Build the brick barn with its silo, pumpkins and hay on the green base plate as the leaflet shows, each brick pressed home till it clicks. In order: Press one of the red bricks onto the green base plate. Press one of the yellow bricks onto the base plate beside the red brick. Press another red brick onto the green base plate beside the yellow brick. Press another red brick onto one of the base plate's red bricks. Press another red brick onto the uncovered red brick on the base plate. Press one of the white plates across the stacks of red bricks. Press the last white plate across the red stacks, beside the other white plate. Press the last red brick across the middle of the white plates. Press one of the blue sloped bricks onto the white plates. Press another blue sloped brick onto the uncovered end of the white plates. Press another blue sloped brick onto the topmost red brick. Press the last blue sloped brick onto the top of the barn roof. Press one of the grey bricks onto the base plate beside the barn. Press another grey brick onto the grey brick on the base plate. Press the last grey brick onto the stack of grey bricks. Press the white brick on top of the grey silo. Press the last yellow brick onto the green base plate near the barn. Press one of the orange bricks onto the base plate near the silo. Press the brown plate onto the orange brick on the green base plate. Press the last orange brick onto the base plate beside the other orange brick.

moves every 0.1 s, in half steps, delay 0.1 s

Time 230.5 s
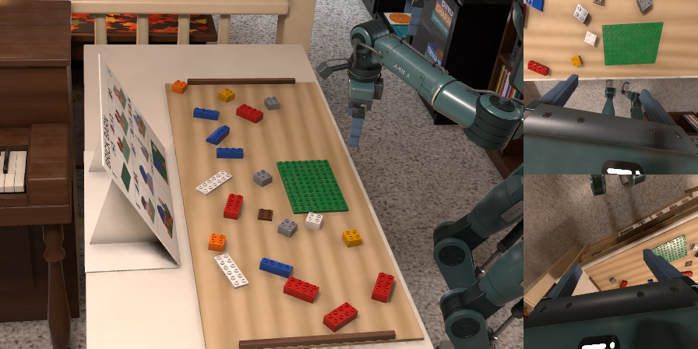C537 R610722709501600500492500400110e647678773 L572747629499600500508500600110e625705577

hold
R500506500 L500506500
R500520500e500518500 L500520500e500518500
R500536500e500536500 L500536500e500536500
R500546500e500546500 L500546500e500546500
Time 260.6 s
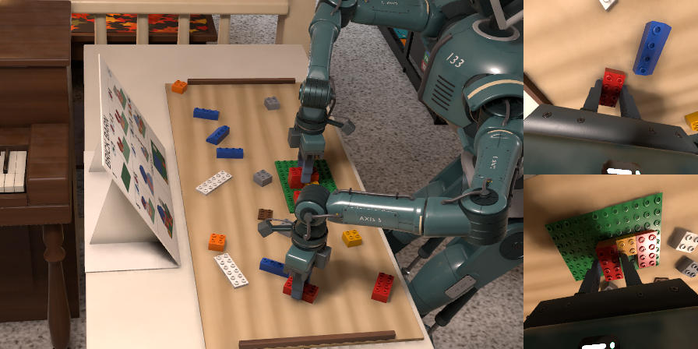C537 R552792644500600500516500401040e565718715 L547797555500600500541500591030e619730539

R500496500 L500498500
R500478500500502500500 L500480500
R494458505500506500500 L500458508500498500500
R471448527501520501500 L503442536500492500500
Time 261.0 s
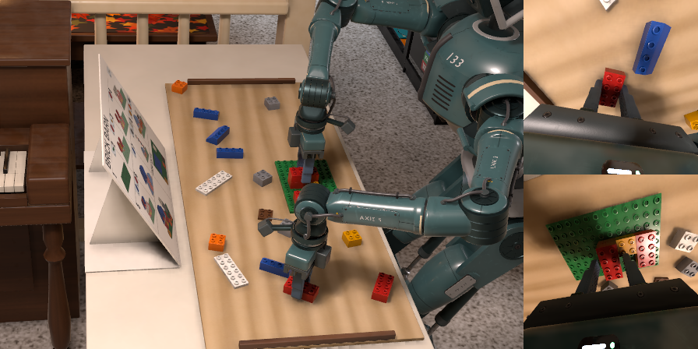C537 R552791644501600500516500401042e565717715 L547796555500600500541500591030e619730539

R443452550500536500500 L507438570499484499500e490482501
R421462565500550500500 L510448600499478499500e476484506
R413472571500556500540 L512464617500474500500e467490514
R410480574500556500540 L512480622501470499500e458492519
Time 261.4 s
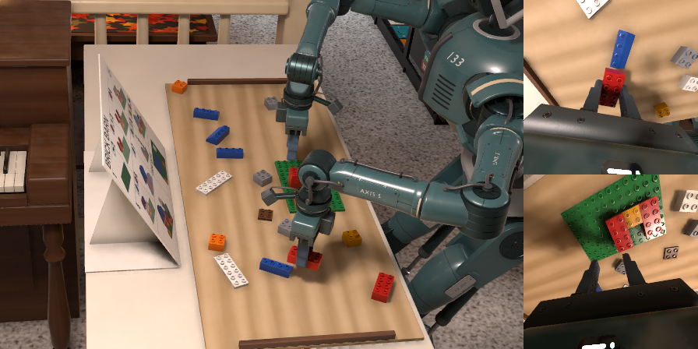C537 R541781652500600500493500400042e565712722 L548784568500600499531501595030e617727539

R409484575500558500540 L513488627501470499500
R410490574500558500540 L513494627501470499500
R410494574500558500540e500504511 L513500627500470500500
R412500573500556500535e499508501 L513508624500470500500
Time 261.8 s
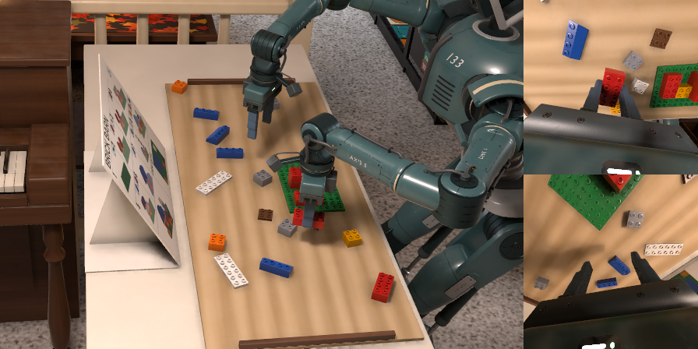C537 R523777668501600500452500412075e565712729 L551781594500600500511500599030e607725544

R413504571500556500500 L513514621500472500500
R422512563501550501500 L511520607501474499500
R436518551501540501500 L509524587503478500500
R456524535501528501500 L506526560501486501500
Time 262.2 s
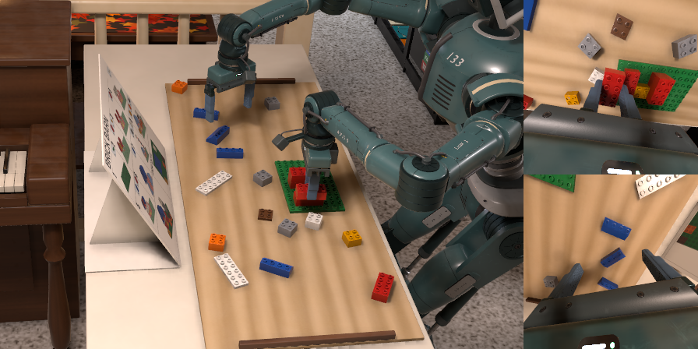C537 R505778683501600500422500438110e565716727 L553783619500600499491501600030e592726555

R474524522501516501500 L504526534500492500500
R488516508 L502518514
R496506501499502501500
hold
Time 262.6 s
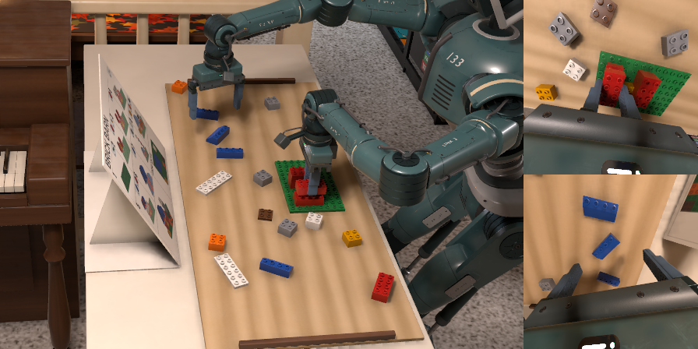C537 R498782688500600500414500449110e564721723 L554788628500600500483500599030e587729560

R500500500500500500500
hold
hold
hold
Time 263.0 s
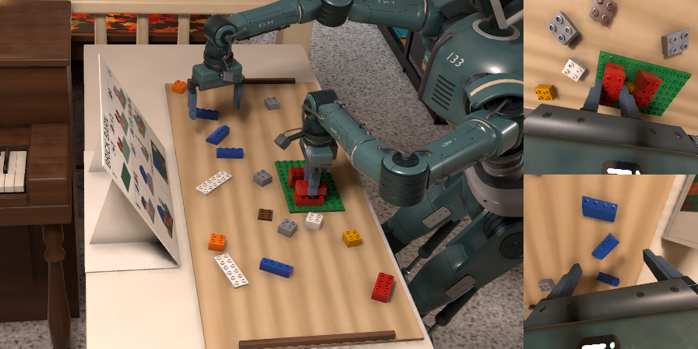C537 R498782688500600500414500450110e564721723 L554788628500600500483500599030e587729560

hold
L501498501
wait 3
L499510499e499494501
L497518500e499498501
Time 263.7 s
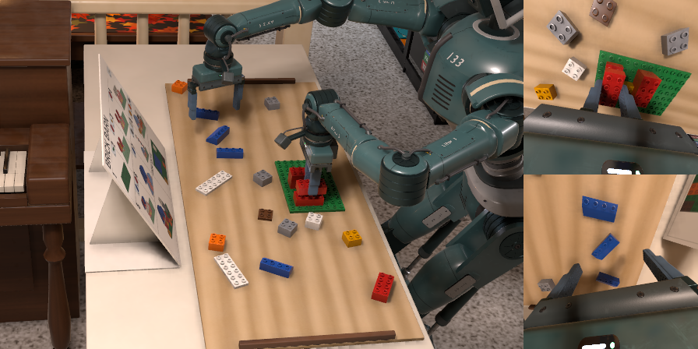C537 R498782688500600500414500449110e564721723 L554788628500600500483500599030e587728560

L494514503e497502503
L494506503e499508501
L497504497e501506499
L500504494e506502492
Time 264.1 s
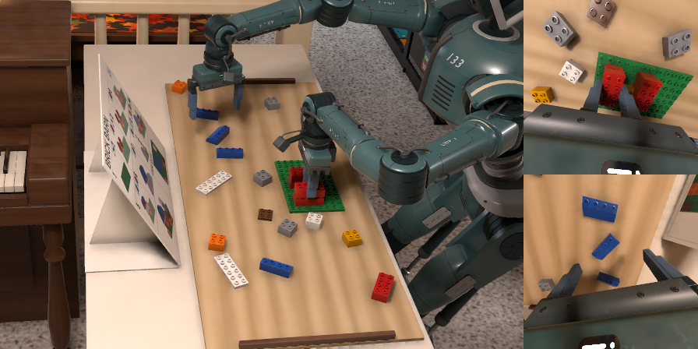C537 R498782688500600500414500449110e564721723 L554790628500600500483500599030e586729561

L504504496e503502497
L507502502500500500500e500498500
L501502504e499502501
L496504504e497502503
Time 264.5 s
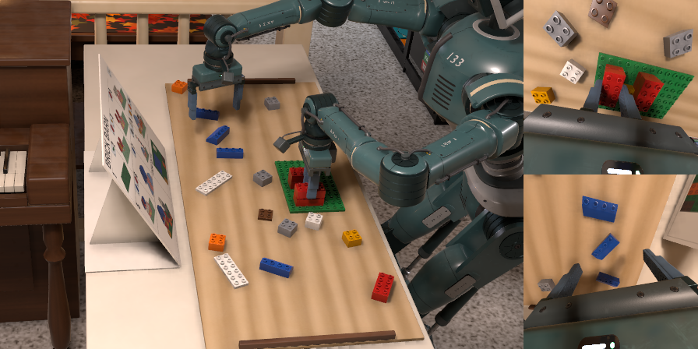C537 R498782688500600500414500449110e564721723 L554790628500600500483500599030e587729560

L496504498
L502506493
L503520494
L501532499
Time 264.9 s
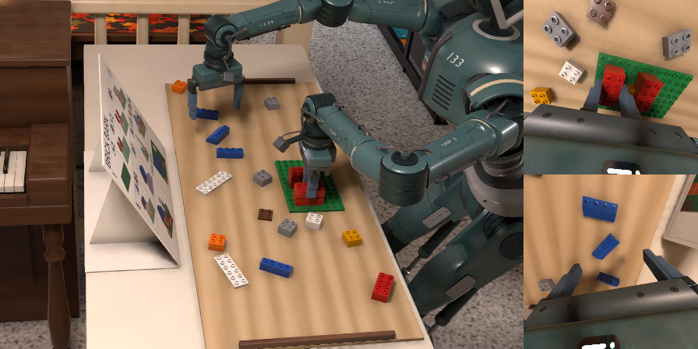C537 R498782688500600500414500449110e564721723 L554790628500600500484499599030e587729560

L500534500
hold
hold
L501516499
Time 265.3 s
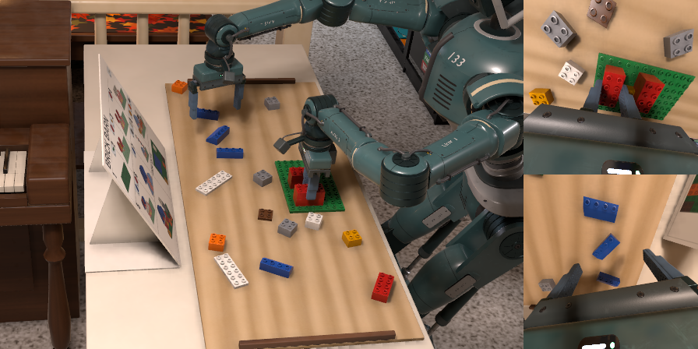C537 R498782688500600500414500449110e564721723 L554791628499600500484500599030e587729560

L501504499500500497512
L500500500
hold
L501498501
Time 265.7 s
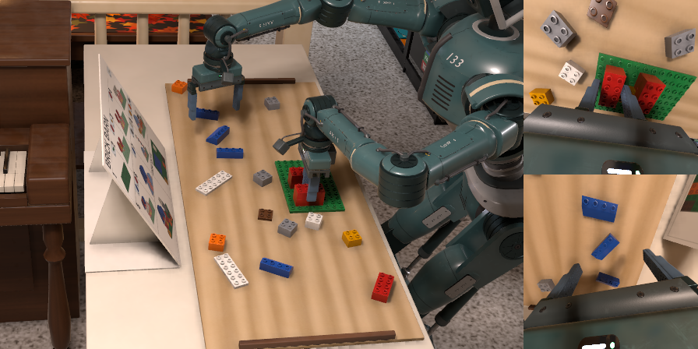C537 R498783688500600500414500449110e564721723 L554791628500600500484500599042e586729560

L500496500
L497476497
L493456490500506500500
L473452462501522501500
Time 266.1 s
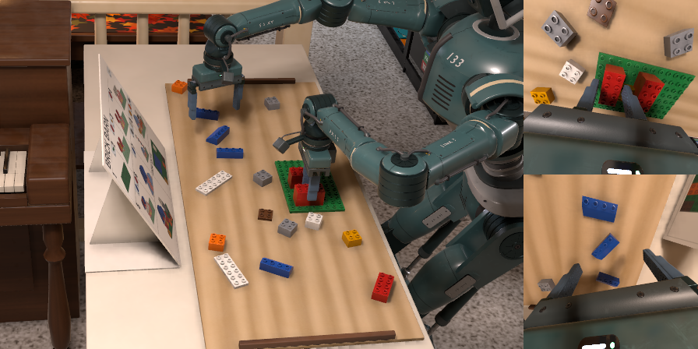C537 R498782688500600500414500449110e564721723 L554789628500600500484500599042e587729560

L449460430501540501500
L435474408500552500500
L431484401500558500506e524490478
L429494399500560500500e515494486
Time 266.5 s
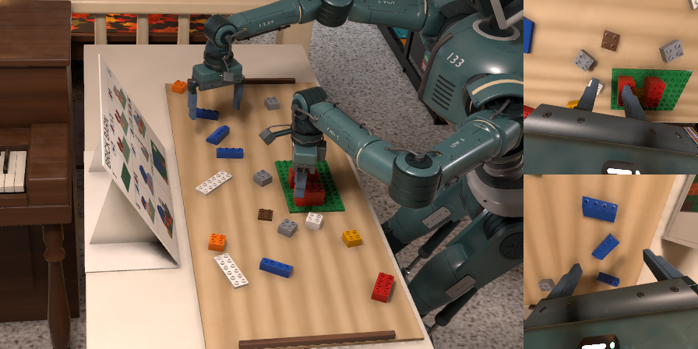C537 R498782688500600500414500449110e564721723 L545781615500600501508499600042e591726556

L429500399500560500500e507500493
R500502500 L429506399500560500500e500506500
L428510398500560503500e496504504
L429516399500560503500e488504511
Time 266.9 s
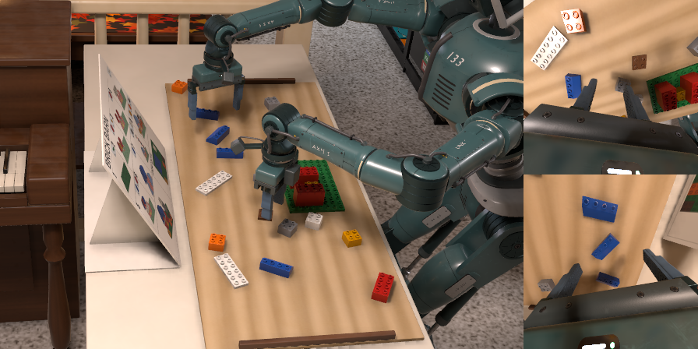C537 R498782688500600500414500449110e564721723 L530780594501600501549499587048e593725554

L429522402499558501500
L437530414499552501500
L448536428499544501500
L467540452499530501500
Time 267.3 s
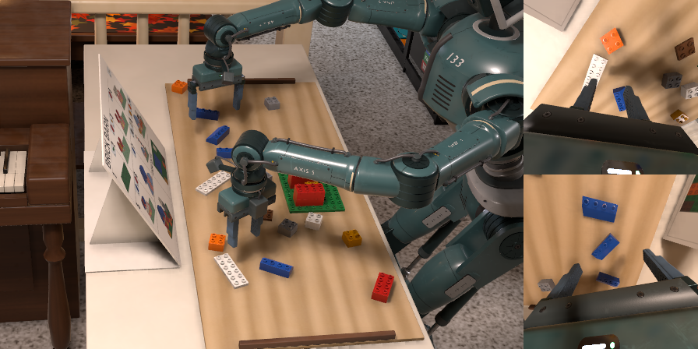C537 R498782688500600500414500449110e564721723 L516784574501600501580499560048e589727558

L480536475499516501500
L491524490499508501500
hold
hold
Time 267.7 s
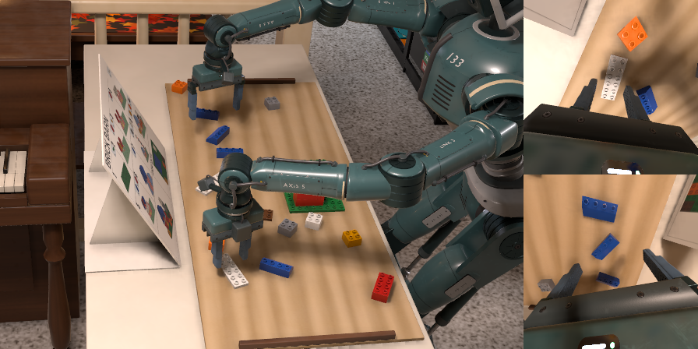C537 R498782688500600500414500449110e564721723 L511791567501600501588499548048e586730562

hold
L504518504
L507532507
L507534505
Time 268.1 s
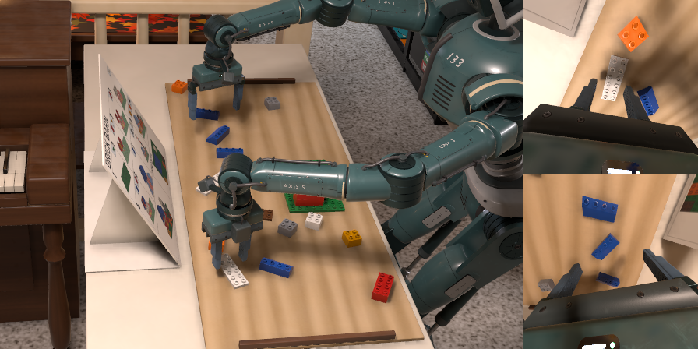C537 R498782688500600500414500449110e564721723 L511792567500600500588500547048e586731561

L503526503
L501518501
L500512500
hold
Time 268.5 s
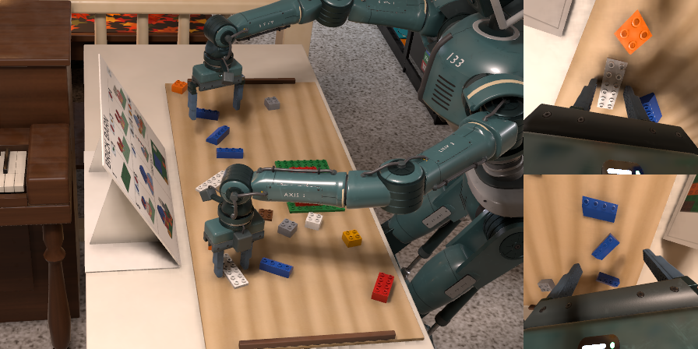C537 R498782688500600500414500449110e564721723 L512798568500600500588500547048e586734561

hold
L500502500500502500460
L500502500500502500460
L500502500500500500460
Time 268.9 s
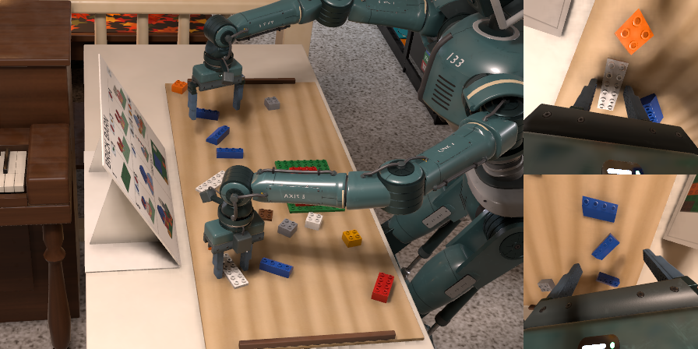C537 R498782688500600500414500449110e564721723 L512799567500600500588500547044e586734561

L501502501500500500460
hold
L500502500
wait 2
L501478501
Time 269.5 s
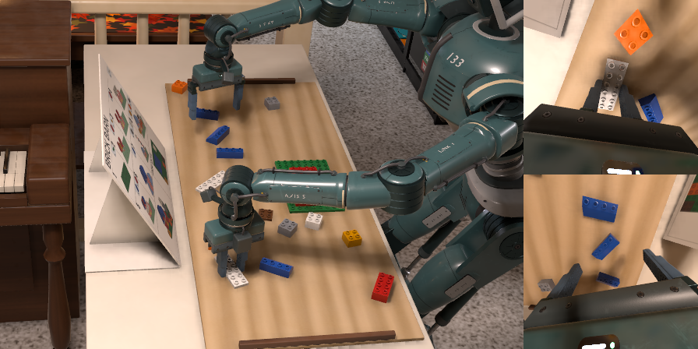C537 R498782688500600500414500449110e564721723 L512799568500600500588500547031e586734561

L507456510
L524440541500504500500e518466478
L545440573500510500500
L564450596501514499500
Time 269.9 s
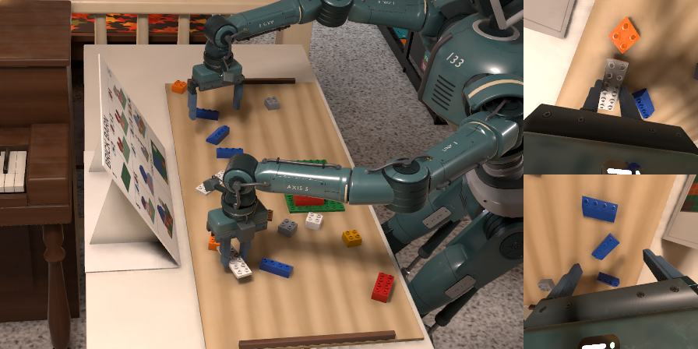C537 R498782688500600500414500449110e564721723 L514791571500600500589500546031e588730559

L570462606501514499500
L573472612501516499500
Re499500499 L573478615500516497500e500486500
L576484615500516497500
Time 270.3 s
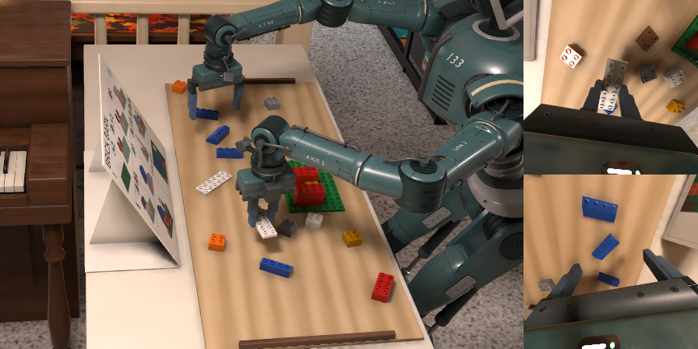C537 R498782688500600500414500449110e564721723 L528783592499600500593501536031e593727554

L576488615501516499500
L574494616501516499500
L572500613501514499500
L565508603501514499500e464500538
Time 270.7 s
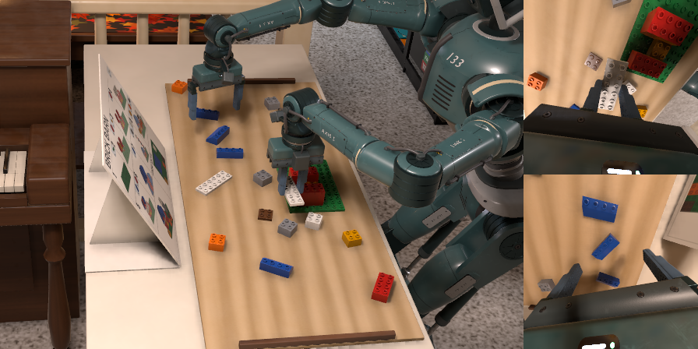C537 R498782688500600500414500449110e564721723 L544780616500600500597500526031e590725557

L556514587500512500500e466496540
L540520561500508500500e473504533
L524522538501506499500
L511516517
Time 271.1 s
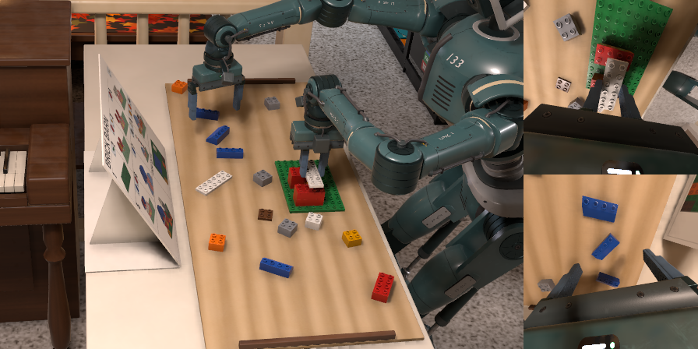C537 R498783688500600500414500449110e564721723 L555783634500600499598501517031e583725565

hold
hold
hold
L500508500
L500516500
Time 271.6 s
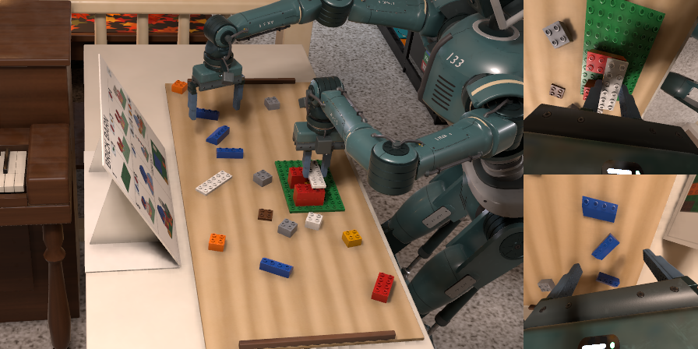C537 R498782688500600500414500449110e564721723 L557785637500600500599500516031e582727566

L503516497
hold
L503504500
L500504506
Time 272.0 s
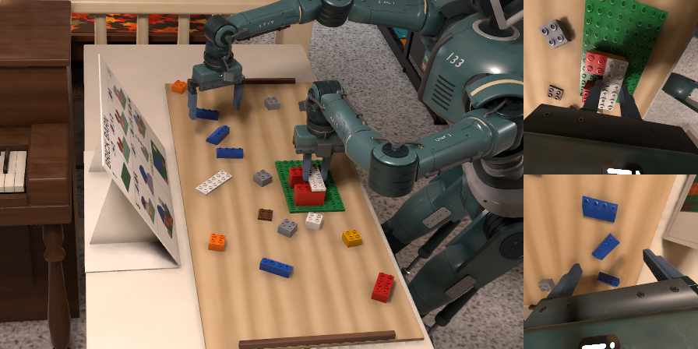C537 R498782688500600500414500449110e564721723 L557787637500600500599500516031e582728566

L497504503
L494504497
L497504494
L503506494
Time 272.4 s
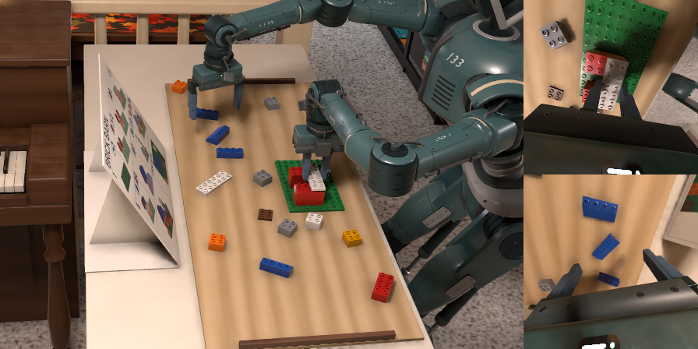C537 R498782688500600500414500449110e564721723 L556787637500600500599500516031e582728566

L503506500
L501508504
L501522504
L503534500
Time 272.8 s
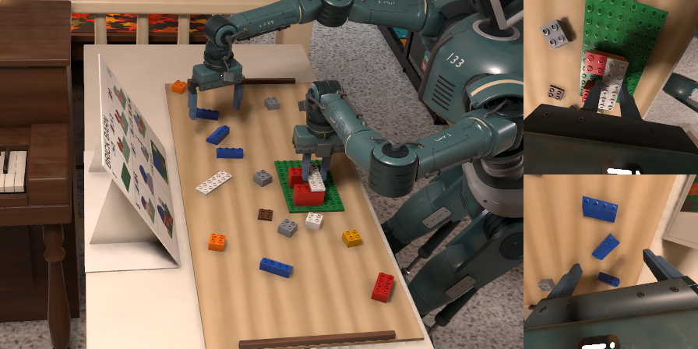C537 R498782688500600500414500449110e564721723 L556787637500600500599500516031e582728566

L501536499
hold
hold
hold
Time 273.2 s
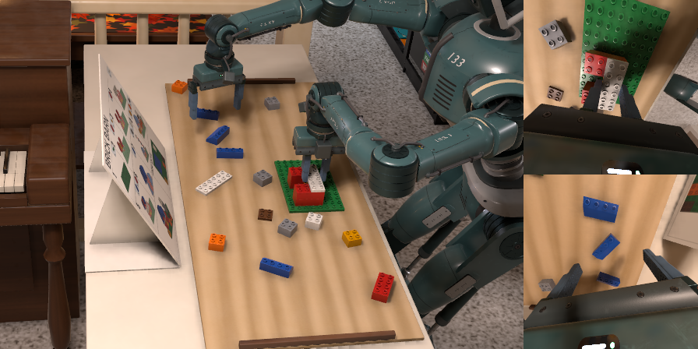C537 R498782688500600500414500449110e564721723 L556788637499600501599501516031e582729566

L501516499499500499500
L501504499499500499511
L500500500
hold
hold
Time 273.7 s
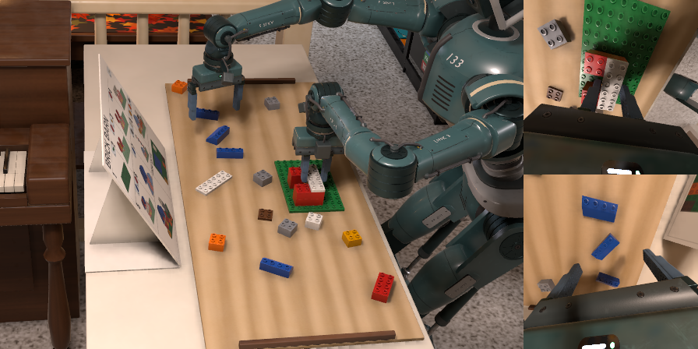C537 R498783688500600500414500449110e564721723 L556788637500600500599500516039e582729566

R500504500 L501496499
R500520500 L499478493500498500500
R500538500 L497458479500492500500
R500548500 L491456440500480500500
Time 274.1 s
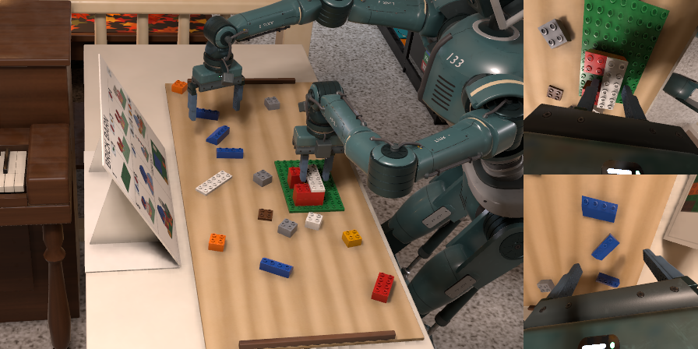C537 R498784688500600500414500449110e564722723 L556786636500600500599500517042e582728566

R499542499 L487468400500466500500e561478433
R500526497 L484484373500458500500
L483496366500454500538
L483508363499454499500
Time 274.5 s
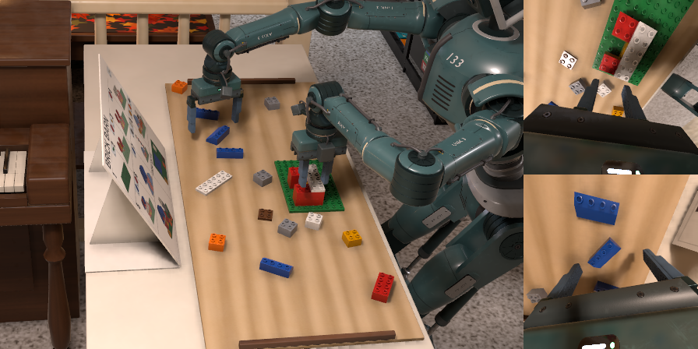C537 R498792688500600500414500449110e564726722 L554779618500600500593500537042e593724554

L483516366499456499500
L485526380500460500500
L487532400499466501500
L492536432497476500500
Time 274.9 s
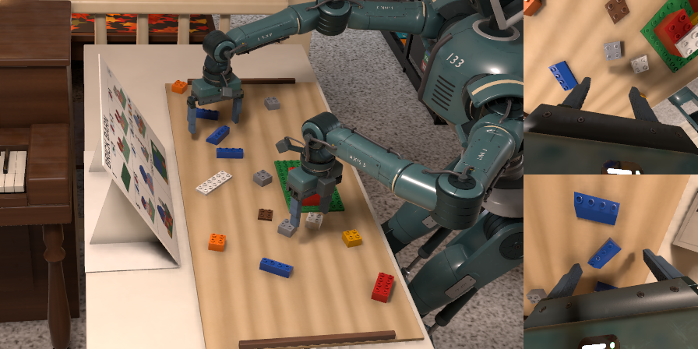C537 R498792688500600500414500449110e564726722 L551782591500600501576499565074e609727543

L495534462499486499500
L498520483
hold
L500500500
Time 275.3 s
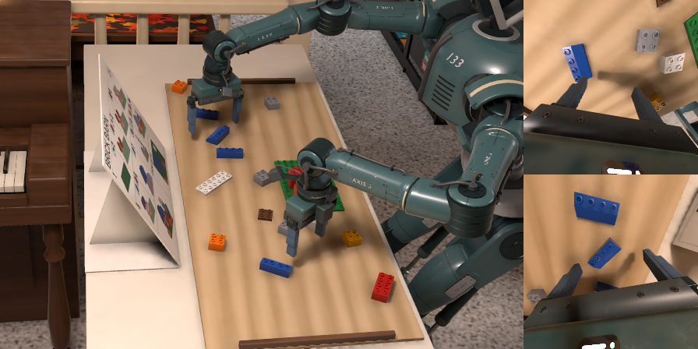C537 R498792688500600500414500449110e564726722 L549789580501600500568499573080e613729541

L499500501
B499500501
B499498509
B500494523
B501489540
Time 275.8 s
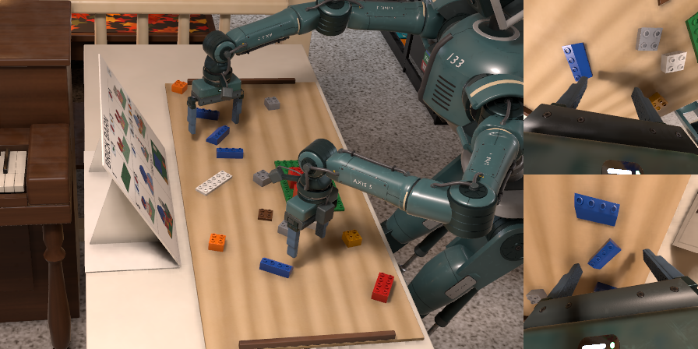C537 R498792687500600500414500449110e564726722 L550789580500600500567500574080e614729541

B501485555
B501483565
B501482569
B501483569
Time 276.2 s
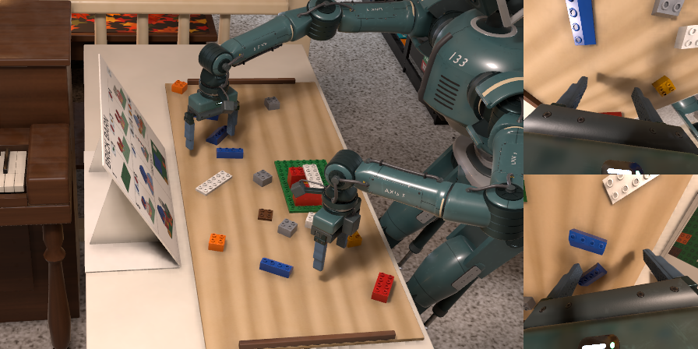C537 R497792669500600500423500437110e557726713 L564789571500600500556500583080e633729542

R499502501 B501484565
B501486556
B501489542
B500493526
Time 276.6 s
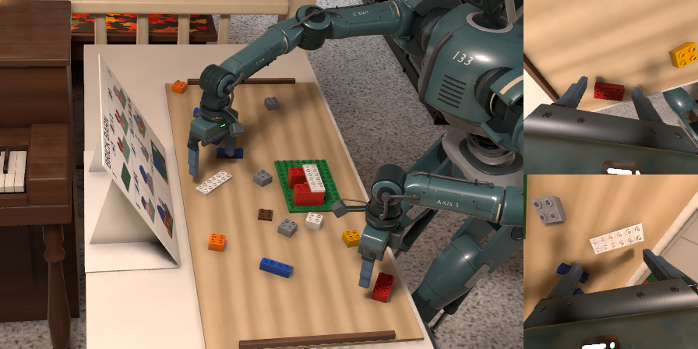C537 R499792646500600500436500423110e550726700 L584789562500600500539500592080e657729547

hold
hold
hold
hold
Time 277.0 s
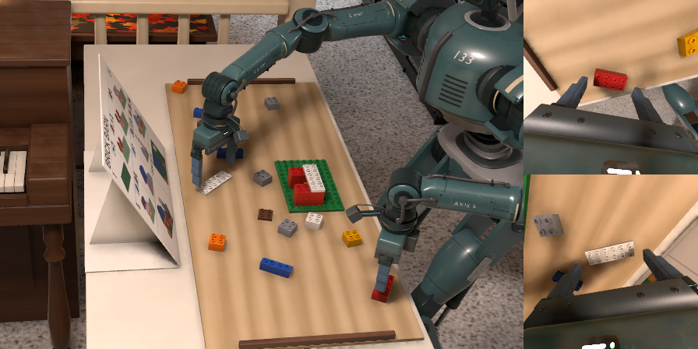C537 R500792641500600500439500420110e548726697 L588789561500600500535500594080e662729549

hold
R504518499
R506534497
R504538499
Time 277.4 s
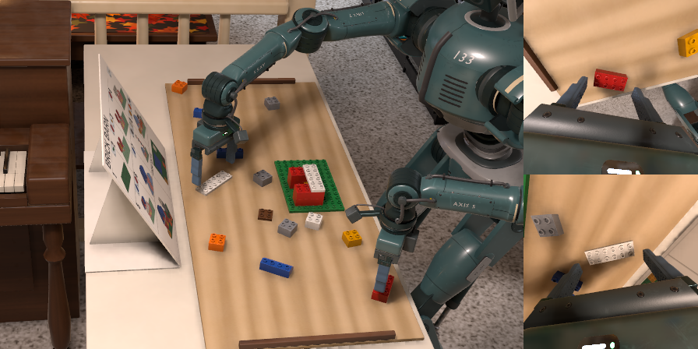C537 R500793641500600500439500421110e548727697 L588789561500600500535500594080e662729549

R500526500
R500518500
R500512500
hold
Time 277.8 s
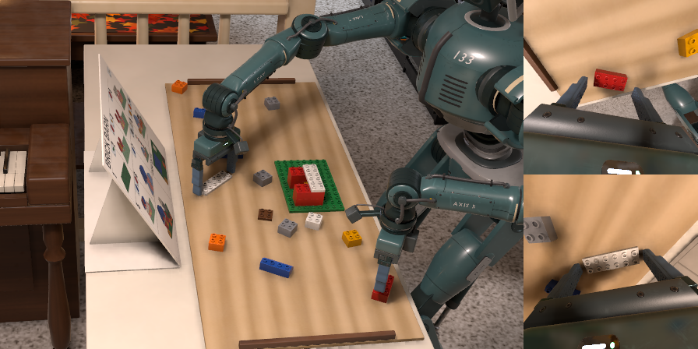C537 R501799641500600500439500420110e549730697 L588789561500600500535500594080e662729549

hold
hold
R500500500500500500460
R500500500500500500460
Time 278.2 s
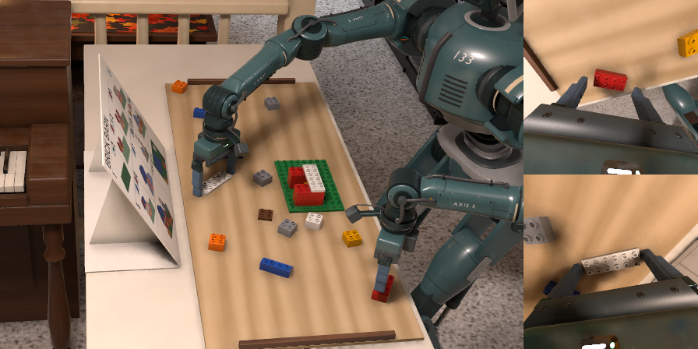C537 R501800641500600500439500420110e549731697 L588789561500600500535500594080e662729549

R500500500500500500460
R500500500500500500460
R500500500500500500490
R500500500500500500490
R500500500500500500490
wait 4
R501478499500498500500
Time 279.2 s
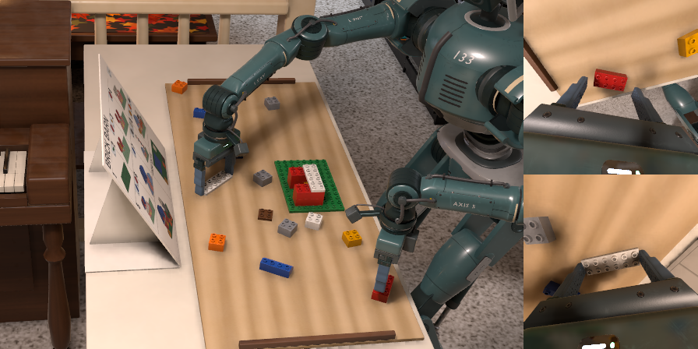C537 R501800641500600500439500420095e549731697 L588789561500600500535500594080e662729549

R510454499500494500500
R540438496501480501500
R574440492500464500500
R600446490500452500500
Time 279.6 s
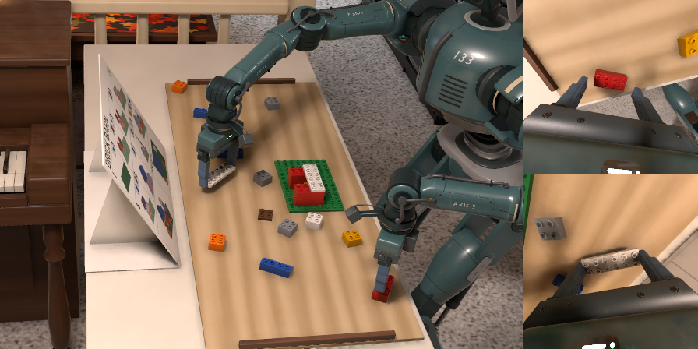C537 R504793640500600500445500417095e547724701 L588789561500600500535500594080e662729549

R612456489501446499500
R618468487501442499500
R618476487501442499500
R609490489501446499500e504476504
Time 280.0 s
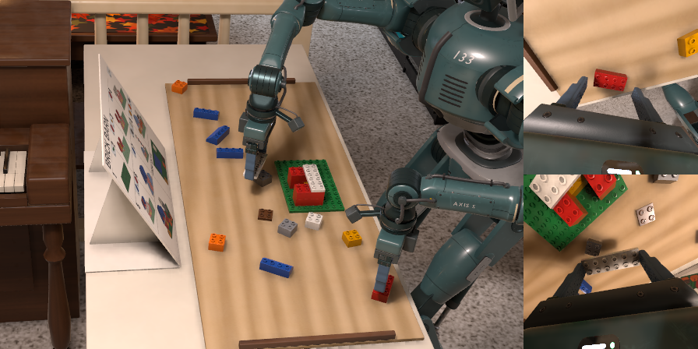C537 R526783638499600500479500402095e545714710 L588789561500600500535500594080e662729549

R595502491500454497500
R567516493500468497500
R541522495501480499500
R519518497500490500500
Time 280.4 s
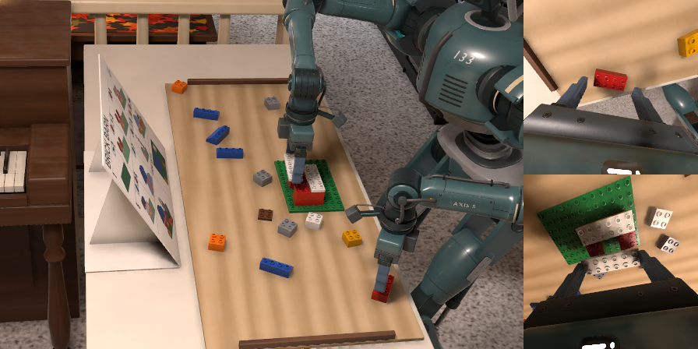C537 R546783636500600500512500401095e545711710 L588789561500600500535500594080e662728549

hold
hold
hold
hold
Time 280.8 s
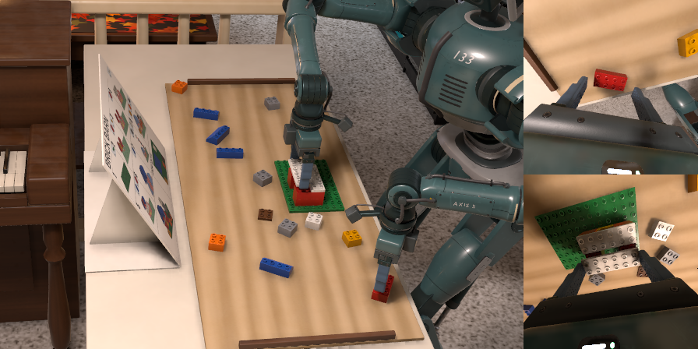C537 R548785636500600500516500401095e545712709 L588789561500600500535500594080e662728549

hold
R499500499
hold
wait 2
R503508500 L501514499500498500500
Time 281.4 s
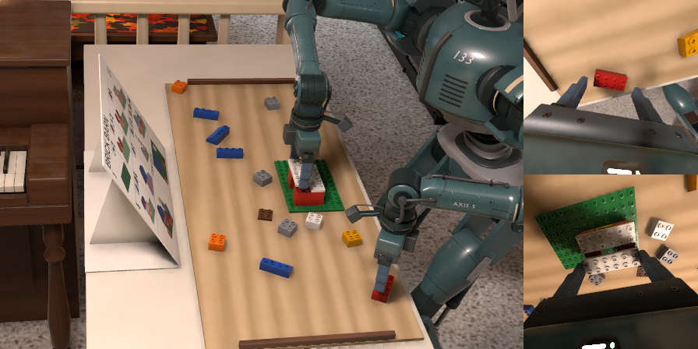C537 R548785635500600500516500401095e545712709 L588789561500600500535500594080e662728549

R504514499 L501528499499496501500
R504514499 L501538499
R503508500 L501536499
R504508502 L500526500
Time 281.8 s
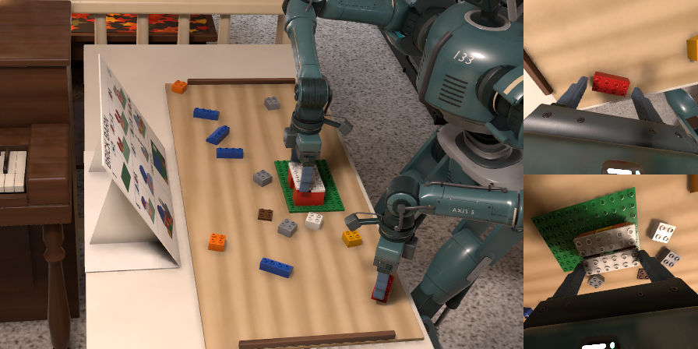C537 R548787635500600500516500401095e545713708 L589794561500600500533500594080e662730549

R504508502 L500516500
R501506499
L500502500500500500460
L500500500500500500460
